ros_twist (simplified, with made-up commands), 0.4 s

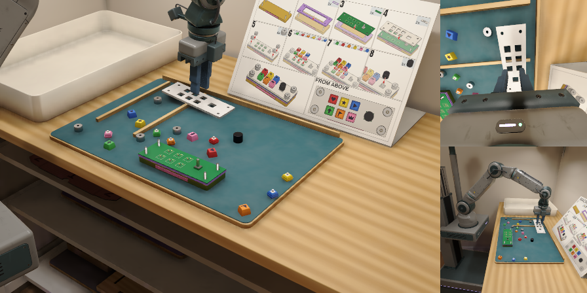R 643 -47 841, -2 9 -100, 98 17 -1, 24. Camera -167 -991 1428, 58 63 -52, 73 -68 0

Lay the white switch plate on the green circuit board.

twist: {linear: {x: 0.003, y: 0.001, z: -0.008}, angular: {x: 0.02, y: 0.01, z: 0.01}}
gripper: {position: 0.024}
